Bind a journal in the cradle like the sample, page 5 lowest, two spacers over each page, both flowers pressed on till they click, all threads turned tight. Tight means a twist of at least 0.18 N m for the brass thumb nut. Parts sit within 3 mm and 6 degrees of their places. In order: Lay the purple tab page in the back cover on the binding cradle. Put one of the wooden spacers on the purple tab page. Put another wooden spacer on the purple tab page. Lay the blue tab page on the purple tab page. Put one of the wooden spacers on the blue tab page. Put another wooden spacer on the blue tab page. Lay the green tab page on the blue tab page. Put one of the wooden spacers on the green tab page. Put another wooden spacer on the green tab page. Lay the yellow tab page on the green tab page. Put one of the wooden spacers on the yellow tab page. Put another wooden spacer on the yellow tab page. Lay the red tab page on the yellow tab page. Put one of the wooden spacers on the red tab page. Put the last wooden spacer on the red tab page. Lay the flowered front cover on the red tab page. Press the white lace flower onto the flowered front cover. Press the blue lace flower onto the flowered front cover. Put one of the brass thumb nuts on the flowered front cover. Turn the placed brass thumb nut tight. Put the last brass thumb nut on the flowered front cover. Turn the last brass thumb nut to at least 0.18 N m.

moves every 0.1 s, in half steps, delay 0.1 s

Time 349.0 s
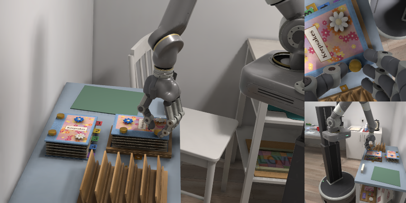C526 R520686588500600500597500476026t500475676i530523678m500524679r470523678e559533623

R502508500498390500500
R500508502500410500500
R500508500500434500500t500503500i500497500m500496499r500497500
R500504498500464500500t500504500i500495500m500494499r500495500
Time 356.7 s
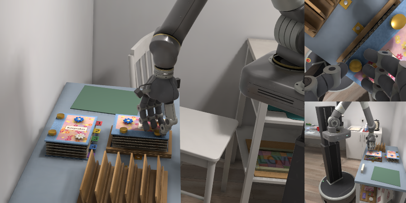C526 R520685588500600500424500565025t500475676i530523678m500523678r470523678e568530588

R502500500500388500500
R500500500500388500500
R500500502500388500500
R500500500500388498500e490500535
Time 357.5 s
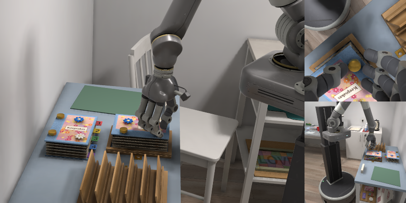C526 R520685588500600500441500419025t500475676i530523678m500523678r470523678e564529604

R500500500500388500500e493504531
R500500498500388500500
R500500500500388500500
R502500502500386500500
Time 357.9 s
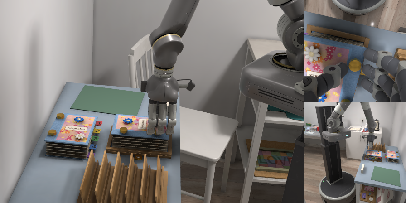C526 R520685588500600500535500406025t500475676i530523678m500523678r470523678e562531614

R500500500500386500500
R500504500500388500500
R500506500500388500500
R500506500500388500500
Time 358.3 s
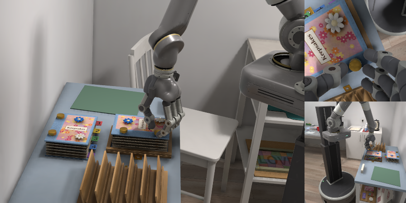C526 R520686588500600500595500468025t500475676i530523678m500523678r470523678e560533623

R500508500500392500500e487516532
R500508500500412500500e489514524
R500508500500436500500t500505500i500496500m500495500r500496500e490512518
R500504500500466500500i500495500r500495500e496506509
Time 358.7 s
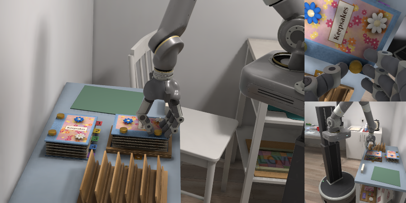C526 R520688588500600500591500541025t500475676i530523678m500523678r470523678e557536629

Rt500501500i500499500m500499500r500499500
Rt500503498i500500499m500498498r500500499
Rt500505497i500500499m500496498r500500499
hold
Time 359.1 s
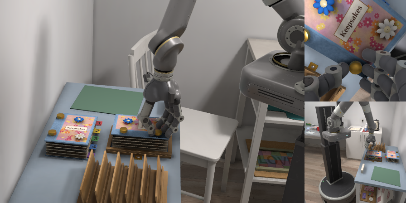C526 R520688588500600500587500549022t500477676i530521678m500523679r470520678e557537629

R502500500500504500500t500505499i500498500m500494499r500498500
R502500500500524500500
R502500500500550500500
R500500500500578500500t500505499i500499500r500498500
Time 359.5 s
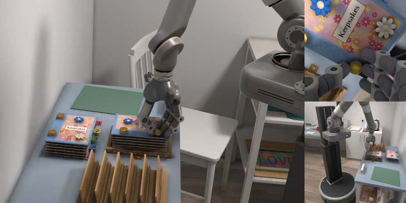C526 R520688588500600500591500542020t500478675i530519677m500522678r470519677e557536628

R500500500500598500500t500506498i500499499
R500500500500608500500m500494498
R502500500500612500500i500499500e507488459
R502500500500614500500
